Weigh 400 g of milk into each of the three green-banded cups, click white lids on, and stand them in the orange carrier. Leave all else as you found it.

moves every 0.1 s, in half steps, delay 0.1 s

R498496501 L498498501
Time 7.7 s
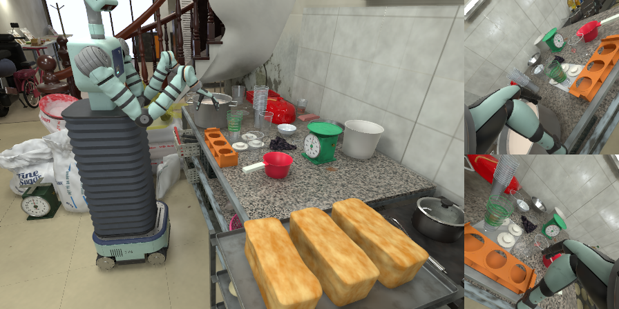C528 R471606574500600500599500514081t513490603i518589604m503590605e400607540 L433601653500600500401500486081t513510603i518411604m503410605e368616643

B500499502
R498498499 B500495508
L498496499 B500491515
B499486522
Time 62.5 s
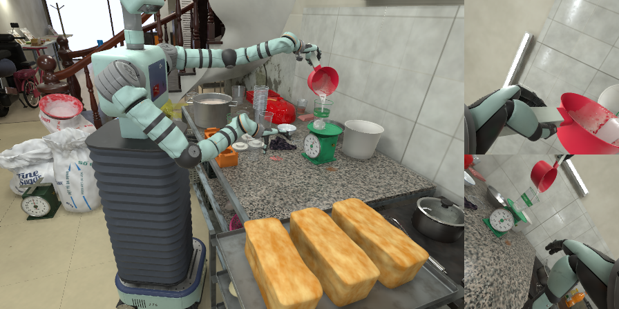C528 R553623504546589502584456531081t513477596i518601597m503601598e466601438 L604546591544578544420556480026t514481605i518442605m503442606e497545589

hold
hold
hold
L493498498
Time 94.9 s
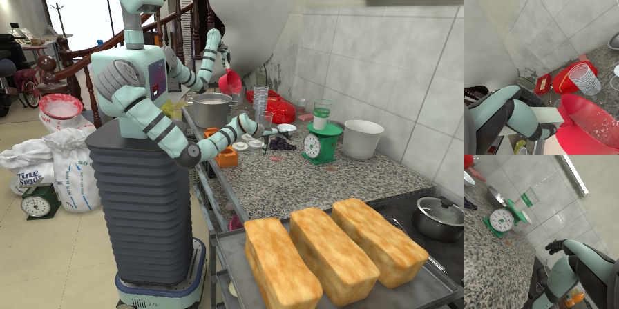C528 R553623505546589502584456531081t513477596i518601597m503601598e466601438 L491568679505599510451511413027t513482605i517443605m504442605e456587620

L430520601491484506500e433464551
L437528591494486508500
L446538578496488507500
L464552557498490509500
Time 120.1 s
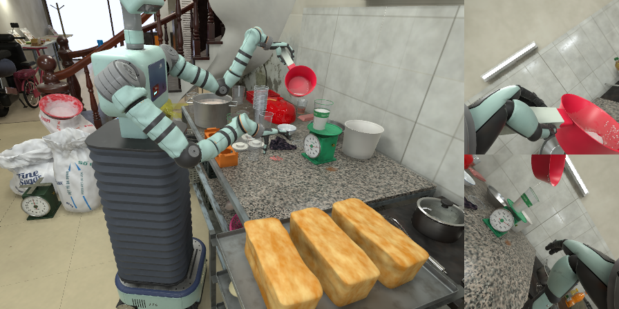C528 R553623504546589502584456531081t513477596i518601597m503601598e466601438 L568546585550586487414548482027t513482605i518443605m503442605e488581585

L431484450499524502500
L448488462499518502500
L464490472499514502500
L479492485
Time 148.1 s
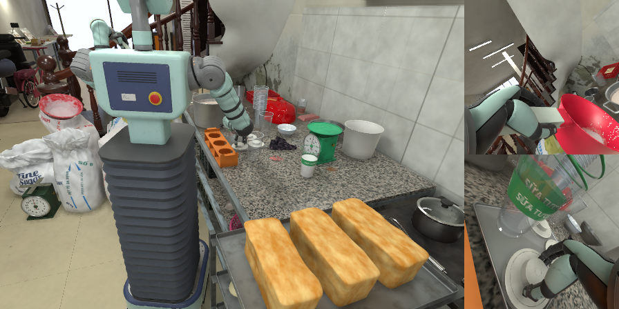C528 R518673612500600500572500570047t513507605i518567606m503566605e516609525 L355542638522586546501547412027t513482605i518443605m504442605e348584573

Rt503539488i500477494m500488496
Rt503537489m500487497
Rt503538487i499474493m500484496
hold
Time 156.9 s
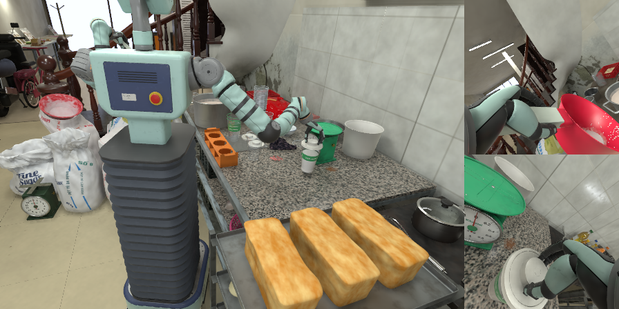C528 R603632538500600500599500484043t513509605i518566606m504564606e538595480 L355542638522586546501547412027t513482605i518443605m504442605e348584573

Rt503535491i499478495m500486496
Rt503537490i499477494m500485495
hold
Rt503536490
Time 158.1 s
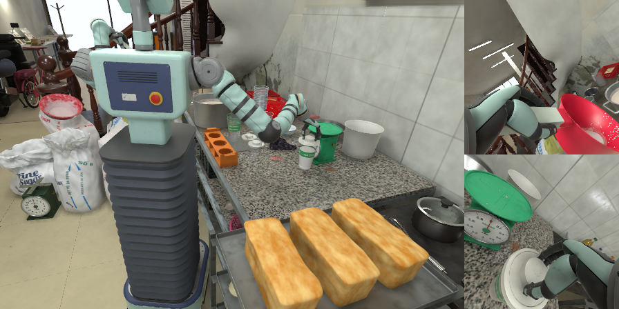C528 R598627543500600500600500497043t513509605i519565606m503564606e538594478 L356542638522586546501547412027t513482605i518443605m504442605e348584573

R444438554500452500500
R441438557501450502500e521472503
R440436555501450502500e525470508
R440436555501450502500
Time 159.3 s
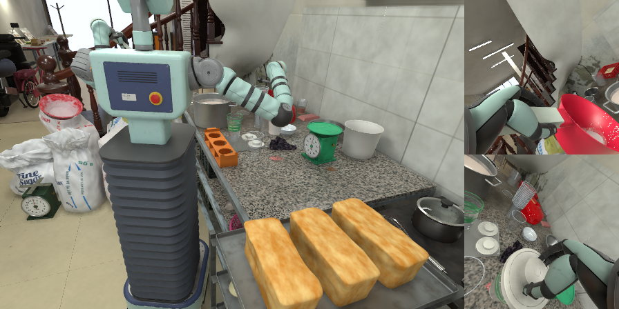C528 R559595575501600499546500589043t513509605i518565606m503564606e549581486 L355542638522586546501547412027t513482605i518443605m504442605e348584573

R426482511501450502500e502500516
R425486506501448502500
R426492501501450502500
R422500496501450502500
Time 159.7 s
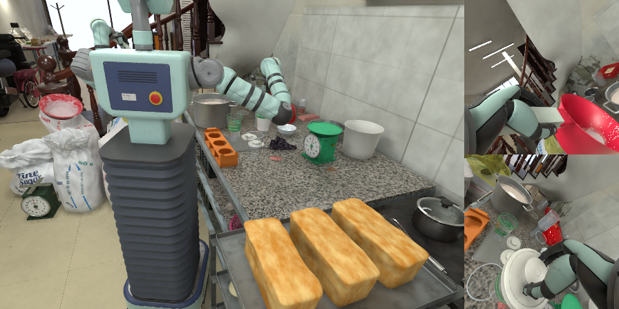C528 R544592578501600499509501600043t513509605i518565606m503564606e550581489 L355542638522586546501547412027t513482605i518443605m504442605e348584573

R421504490501450502500e492516510
R419510484501450502500e490520511 Li499512497m501506498
R419514482501448502500e492518508
R418516480501448502500e492516510
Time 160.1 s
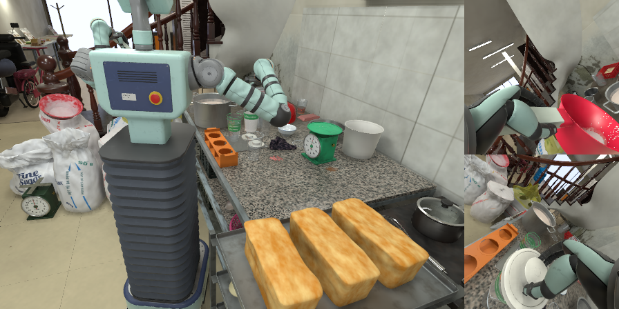C528 R527595576501600500471500596043t513509605i518565606m503564606e548584491 L355542638522586546501547412027t513482605i518443605m504442605e348584573

R418514480501450502500e492516517
R418516480499450502500e491516521
R422520479498452501500e490518523
R431530483500458500500
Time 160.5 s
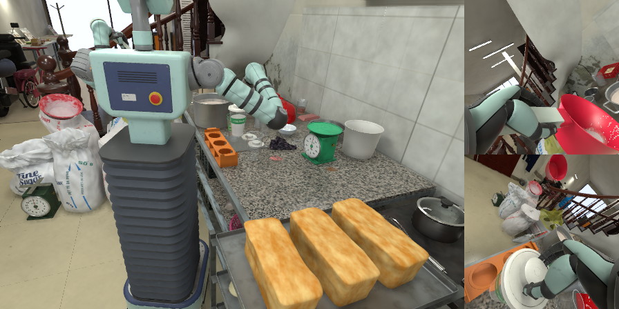C528 R511599573501600500441500581043t513509605i518565606m503564606e546587494 L355542638522586546501547412027t513482605i517443606m504442605e348584573

R444542486501466502500
R462550489501478502500
R477554492499488502500e467540492
R488546495500494500500e468534490
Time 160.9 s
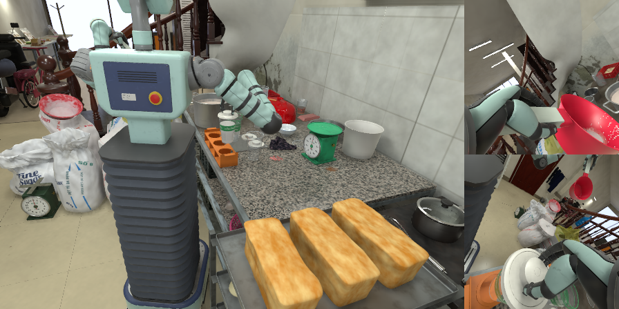C528 R497609569501600500419500559043t514509605i518565606m503564606e541594496 L355543638522586546501547412027t514482605i517443606m504442605e348584573

R495532497500498500500e477524492
R497514497
hold
hold
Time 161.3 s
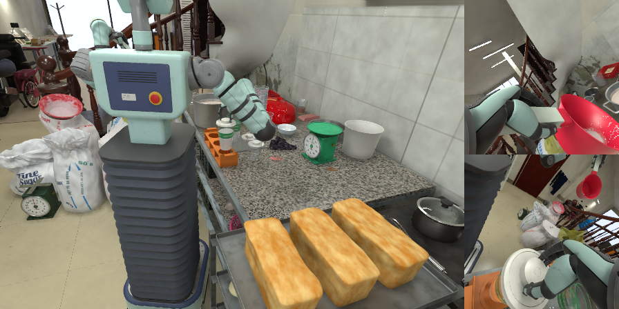C528 R496618569500600499418500557043t514509605i518565606m503564606e536600493 L355543638522586546501547412027t514482605i517443606m504442605e348584573

hold
hold
hold
hold
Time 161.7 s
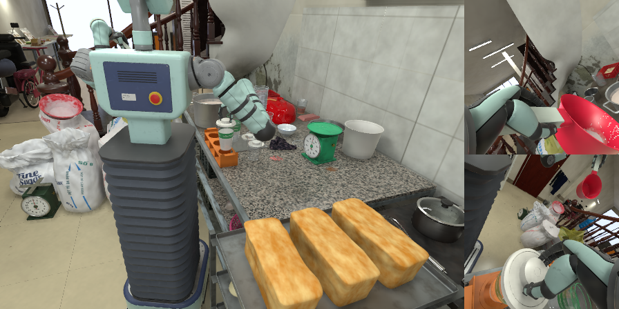C528 R496618569500600499418500557043t514509605i518565606m503564606e536600493 L355542638522586546501547412027t514482605i517443606m504442605e348584573

R496516499
R494536502502498499500
R496544501
R497546497
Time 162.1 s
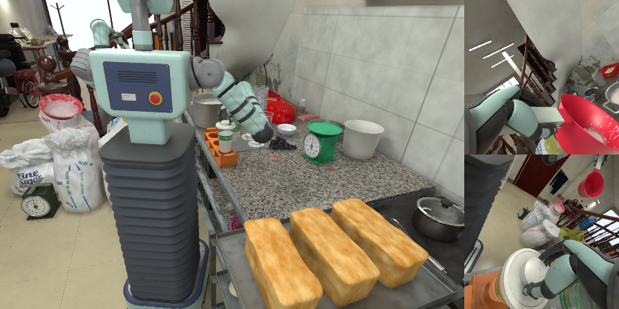C528 R495622569500600500417500556043t514509605i518565606m503564606e533603492 L355542638522586546501547412027t514482605i517443606m504442605e348584573

R499544496e467524486
R499540498e468522490
R499532498e475516492
R499522498
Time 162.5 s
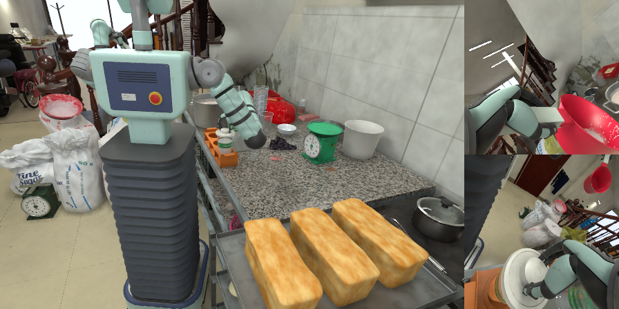C528 R495633570500600500417500556043t514509605i518565606m503564606e526608489 L355542638522586546501547412027t514482605i517443606m504442605e348584573

R499510498
hold
hold
hold
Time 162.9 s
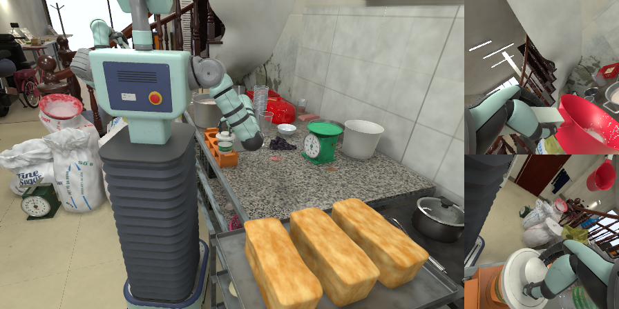C528 R495637569500600500417500556043t513509605i518565606m503564606e524609488 L355542638522586546501547412027t514482605i517443606m504442605e348584573

Rt501528494i499483496m501489496
Rt500510499i500494499m500496499
Rt500499500i500501500m500501500
Rt500499500m500501500
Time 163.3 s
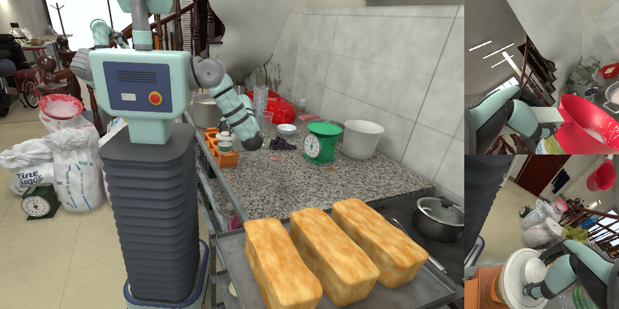C528 R495637569500600500417500556044t513508605i518565606m503564606e524609488 L355543638522586546501547412027t514482605i517443606m504442605e348584573

Rt500499500i500502500m500502500
Rt500499500i500503500m500503500
Rt500497500i500506500m500507500
Rt499493500i500510500m500511500
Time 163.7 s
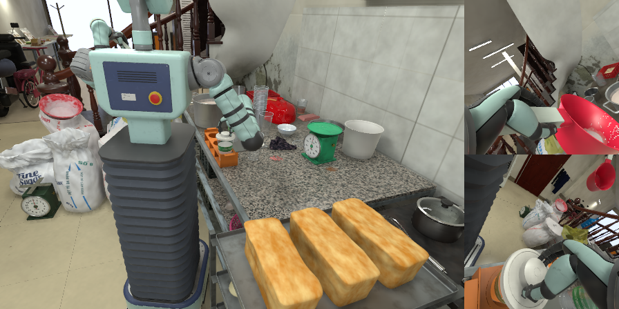C528 R495637569500600500417500556049t514505605i518568606m503566606e524609488 L355542638522586546501547412027t514482605i517443606m504442605e348584573

Rt499489499i500514499m500514499
Rt499487498i500513499m500516499
Rt500486496i500517496m500517497
Rt500484494i500517493m500518494
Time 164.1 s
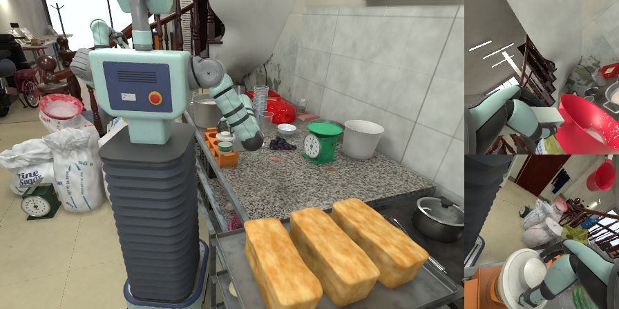C528 R495637570500600500417500556073t513495604i518582605m503581605e524609488 L355543638522586546501547412027t514482605i517443606m504442605e348584573

Rt500485492i500516491m500516492
Rt499489494m500511494 Lt501481494
hold
Rt500498499i500502499
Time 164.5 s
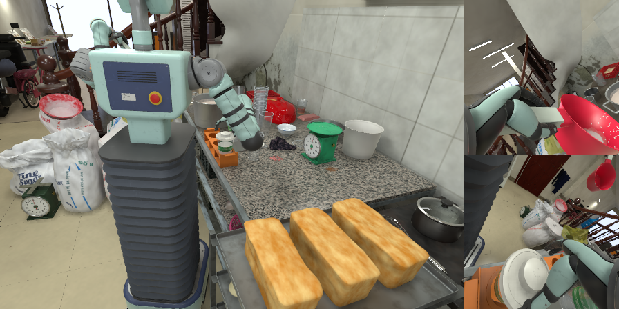C528 R495637569500600500417500556081t512478597i518600597m503601598e524609488 L355542638522586546501547412027t513482605i517443606m504442605e348584573

hold
hold
hold
hold
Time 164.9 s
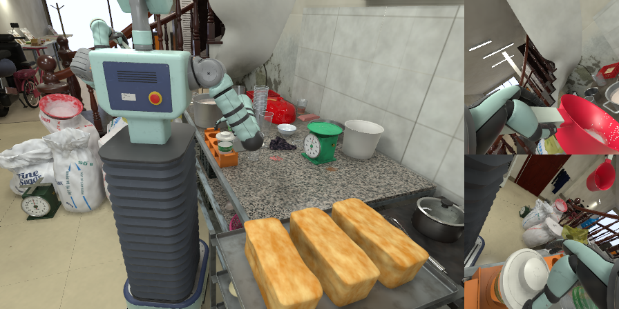C528 R495637569500600500417500556081t512476596i518602596m503603597e524609488 L355542638522586546501547412027t513482604i517443606m504442605e348584573

R498494499
R498476499500502500500
R501454502
R503442518500506500500
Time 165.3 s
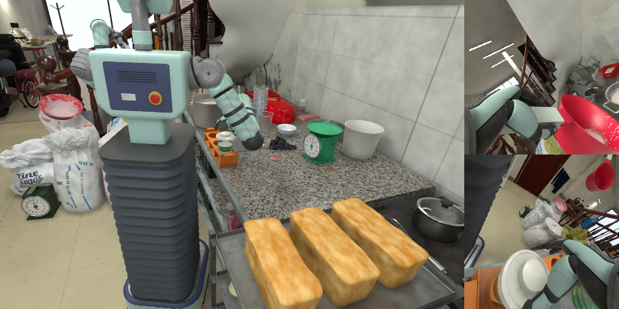C528 R495635570500600500418500557081t512476596i518602596m503603597e525608489 L355543638522586546501547412027t513482604i517443606m504442605e348584573

R505442534500514500500e526486545
R510458560500522500500e510496560
R511478582500530500500e496504569
R514494598500536500500e483508575
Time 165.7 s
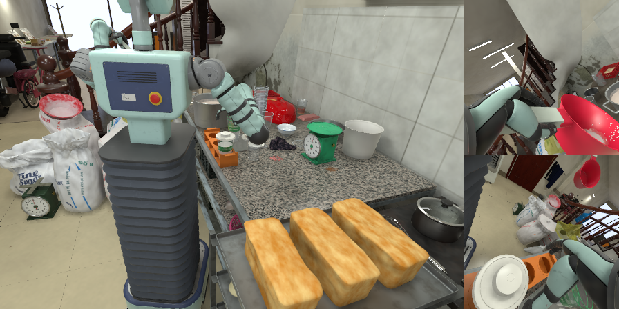C528 R496624578500600500424500565081t512476596i518602596m503603597e530605499 L355542638522586546501547412027t513482604i517443606m504442605e348584573

R518504605502540499500e471512578
R518508607502542499500e465510578
R519508609502542499500e463506578
R523508608503542497500e461498581
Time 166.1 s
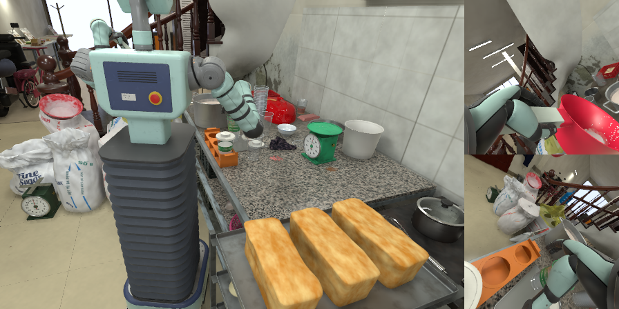C528 R500625601499600499446501584081t512476596i518602596m503603597e525607516 L355543638522586546501547412027t513482604i517443606m504442605e348584573

R524508607503542497500e461492579
R523508603504540499500
R521508594503538497500
R518506574501530498500
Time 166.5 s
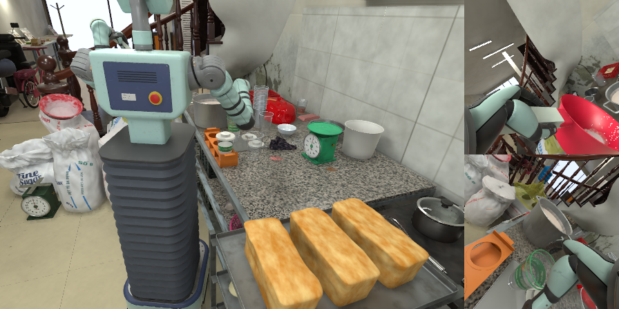C528 R505627625499600499475501597081t512476596i518602596m503603597e518604534 L355542638522586546501547412027t513482604i517443606m504442605e348584573

R511502551501520498500
R506500523503510497500
hold
hold
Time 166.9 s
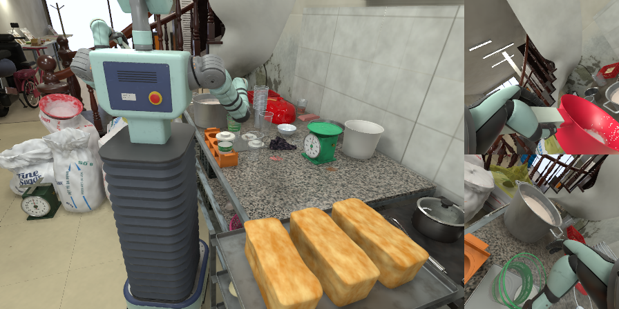C528 R508628638500600499491501600081t512476596i518602596m503603597e514600543 L355543638522586546501547412027t513482604i517443606m504442605e348584573

R499498498
hold
hold
hold
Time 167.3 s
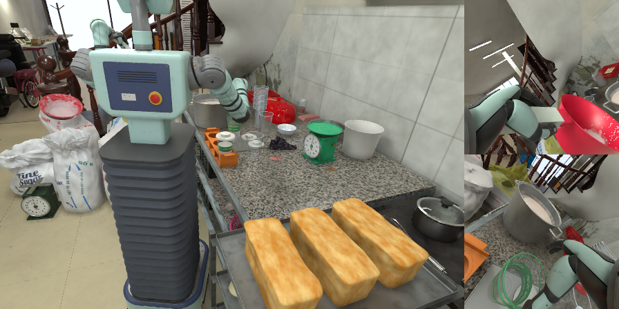C528 R508628638500600500491500600081t512476596i518602596m503603597e513601543 L355542638522586546501547412027t513482604i517443606m504442605e348584573

hold
hold
hold
R501496496
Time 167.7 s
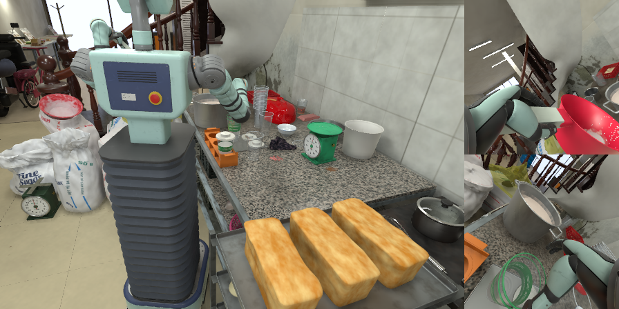C528 R508629638500600500491500600081t512476596i518602596m503603597e513601543 L355543638522586546501547412027t513482604i517443606m504442605e348584573

R501498496500502500500
hold
hold
hold
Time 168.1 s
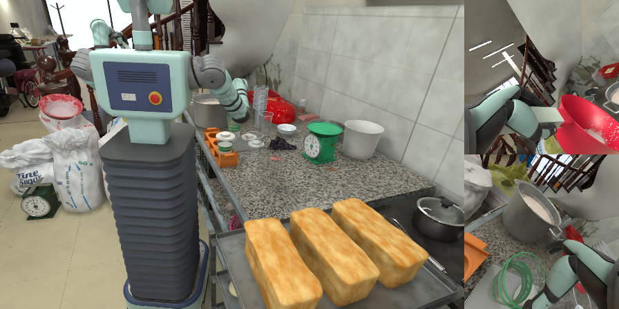C528 R508629638501600500491500600081t512476596i518602596m503603597e513601543 L355543638522586546501547412027t513482604i517443606m504442605e348584573

R499516498501498502500
R502536499 Lt500481495m499506497
R502542499
R499538498
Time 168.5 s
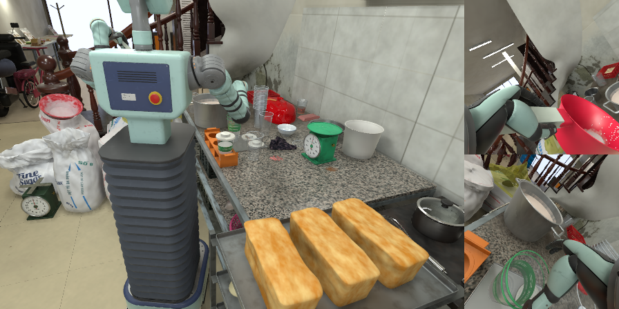C528 R508633638500600500491500600081t512476596i518602596m503603597e513601543 L355542638522586546501547412027t513482604i517443606m504442605e348584573

R499520498
hold
hold
Rt500502501i500498502m500497502
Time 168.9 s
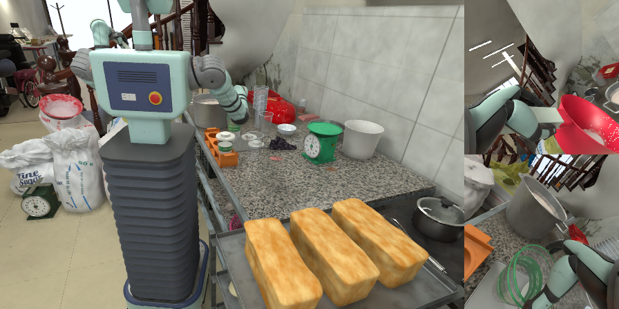C528 R508638638500600500491500600081t512476596i518602596m503603597e512602542 L355543638522586546501547412027t512482604i517443606m503442605e348584573

R501498496t500509505i500492506m500492506
Rt500512507i500488508m500488508
R499496498i500486507m500488506
Ri500484505m500487503
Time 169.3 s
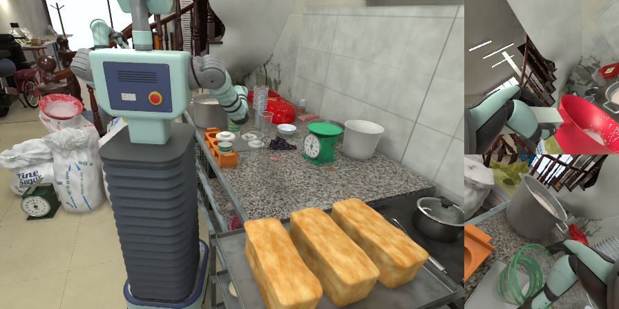C528 R508639638500600500491500600081t512483600i518596601m503596602e512602542 L355543638522586546501547412027t512482604i517443606m503442605e348584573

Ri500498501m500487501
Rt500505502m500499500
Rt500513504i499498501
Rt500519505i499490503m500500501
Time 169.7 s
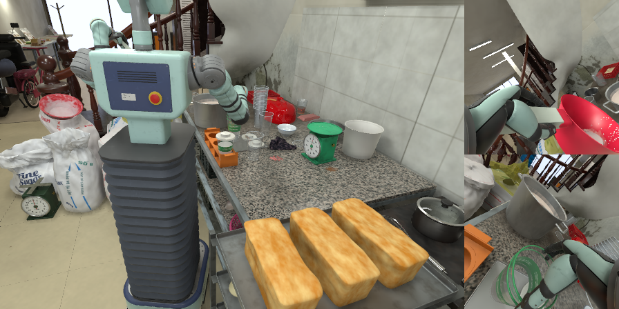C528 R508638638500600500491500600081t513484601i518592603m503586605e512602542 L355543638522586546501547412027t512482604i517443606m503442605e348584573

Rt500521505i499486504m500495501
Rt500518504m500493501
hold
Ri500488503
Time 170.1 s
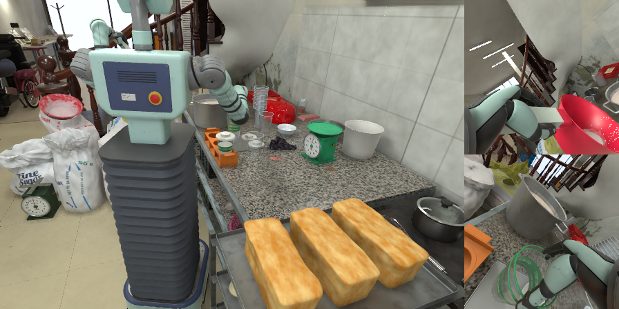C528 R508638638500600500491500600081t512490603i518590604m503587606e512602542 L355542638522586546501547412027t512482604i517443606m503442605e348584573

hold
hold
hold
hold
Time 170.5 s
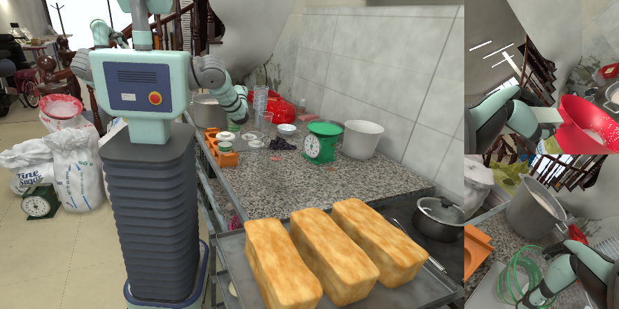C528 R508638638500600500491500600081t512490603i518589604m503586606e512602542 L355543638522586546501547412027t512482604i517443606m503442605e348584573

hold
hold
R499472498
R499440498
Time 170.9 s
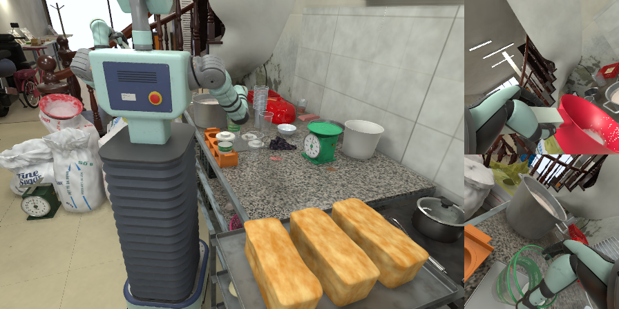C528 R508638638500600500491500600081t512490603i518588604m503586606e512602542 L355542638522586546501547412027t512482604i517443606m503442605e348584573

R499408498
R499386498 Lt502481496i500513496m501506498
R501374498
R504374499
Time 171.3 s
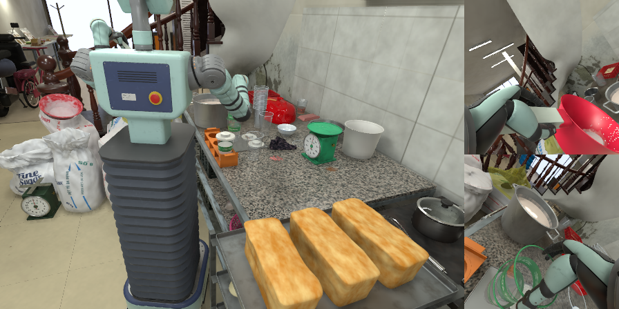C528 R508620638500600501491499600081t512490603i518588604m503586606e515598545 L355543638522586546501547412027t512482604i517443606m503442605e348584573

R518386497498504501500
R536400497498510501500
R559420495500518500500e516460523
R581438493500522500500
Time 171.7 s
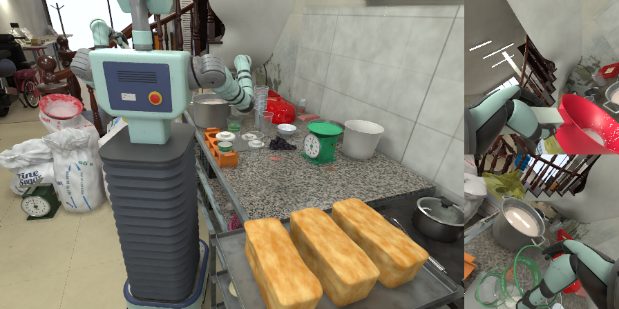C528 R512596638500600500494500600081t512490603i518588604m503586606e519589552 L355543638522586546501547412027t512482605i518443606m504442605e348584573

R601456492500528500500
R616470492499534498500
R622476490499534498500
R621476488500534500500 Lt503481495
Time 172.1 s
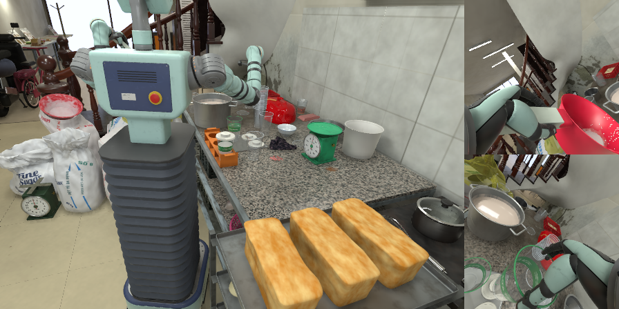C528 R534586637499600500516500599081t512490603i518588604m503586606e525581553 L355543638522586546501547412027t512482605i518443606m504442605e348584573

R618478483501536498500
R614482476501536498500
R611486466501536498500
R607490457499536498500t500515503m500494501
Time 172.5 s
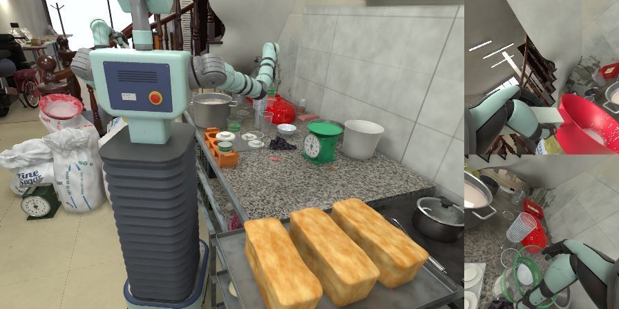C528 R561582634499600500541501591081t512490603i518588604m503586606e533573551 L355543638522586546501547412027t513482605i518443606m504442605e348584573

R603492450499534498500
R601496442499534498500
R596500433501536496500
R591504424501536496500
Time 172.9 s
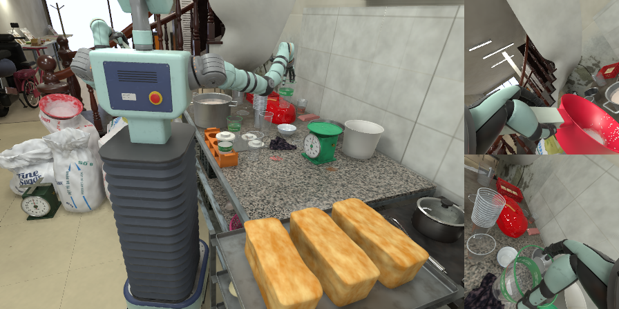C528 R584581624498600500563501577081t512490603i518588604m503586606e539568546 L355542638522586546501547412027t513482605i518443606m504442605e348584573

R588508417499536498500
R584510411499536498500
R583512408499534498500
R581512406498534499500
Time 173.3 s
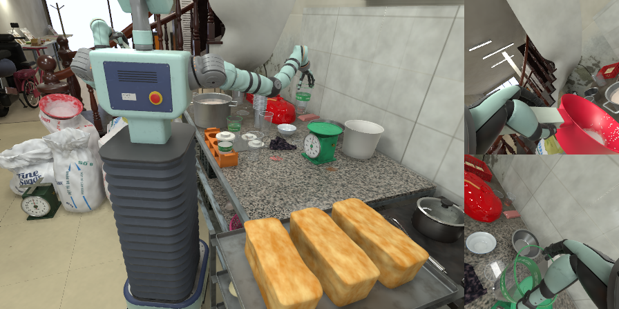C528 R604583606499600501582500557081t512490603i518588604m503586606e545567537 L355542638522586546501547412027t513482605i518443606m504442605e348584573

R578514411498534499500
R570518419499530498500
R544526447499520498500
R518532474499510498500
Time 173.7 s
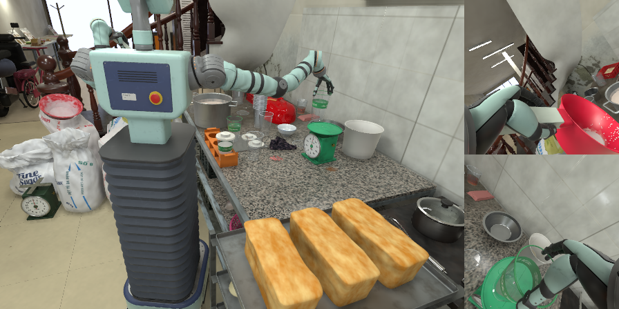C528 R622587587499600500594501535081t512490603i518588604m503586606e550565529 L355542638522586546501547412027t513482605i518443606m504442605e348584573

R504520491
hold
hold
hold
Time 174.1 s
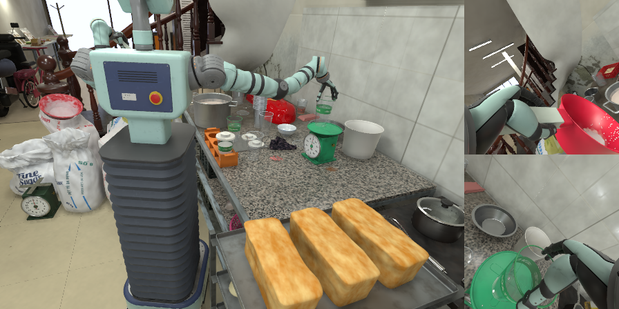C528 R625592584500600500595500531081t512490603i518588604m503586606e550567528 L355542638522586546501547412027t513482605i518443606m504442605e348584573

Lt504481495
hold
Rt500514503
R498496499
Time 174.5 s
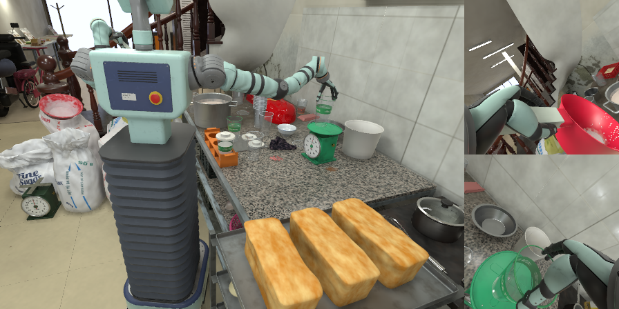C528 R625592584500600500595500531081t512490603i518588604m503586606e550567528 L355542638522586546501547412027t514482605i518443606m504442605e348584573

hold
hold
hold
R497496497
